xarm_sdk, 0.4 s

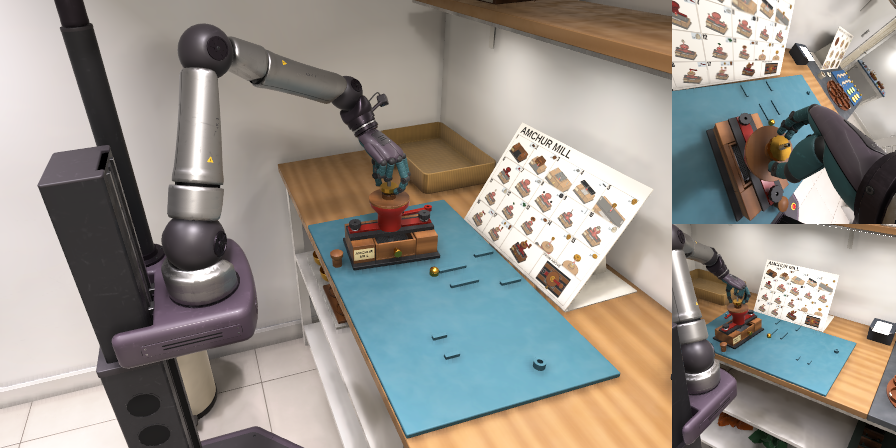R 518 162 198, 0 0 -100, 52 -86 0, 44, tips 15 14 125, 24 73 126, 7 73 125, -10 43 56, -22 41 51. Base. Camera 113 -862 748, 22 83 -51, 96 -28 -5
arm.set_servo_cartesian([518.5, 161.5, 198.1, 179.8, 0.1, 31.2])
arm.set_gripper_position(389)
arm.move_thumb(15.5, 14.3, 124.6)
arm.move_index(24.0, 73.3, 125.6)
arm.move_middle(6.6, 73.2, 125.4)
arm.move_ring(-10.1, 43.3, 55.8)
arm.move_little(-21.8, 41.3, 50.8)
base.move(0.0, 0.0, 0.0)

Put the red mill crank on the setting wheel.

arm.set_servo_cartesian([519.7, 161.5, 204.4, 179.8, 0.1, 31.2])
arm.set_gripper_position(430)
arm.move_index(24.1, 77.9, 125.7)
arm.move_middle(6.6, 78.7, 125.3)
arm.move_ring(-9.9, 39.1, 63.3)
arm.move_little(-21.2, 40.0, 57.9)
base.move(-0.1, -0.1, 0.0)
